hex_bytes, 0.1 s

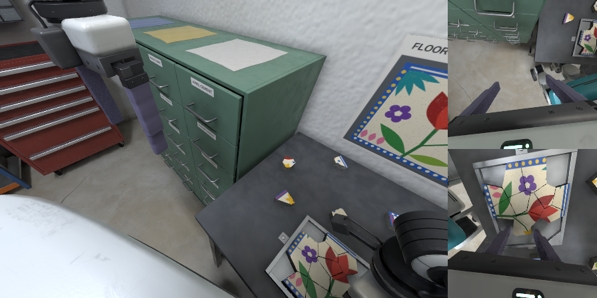R 268 461 -5, 10 97 -21, 90 0 44, 64. L -164 193 235, 0 100 0, 81 0 -59, 128. Base. Camera 501, 0 72 69, 100 0 0

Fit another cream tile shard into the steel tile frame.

7B18537C981782B8347FC800800800800800800000800800800
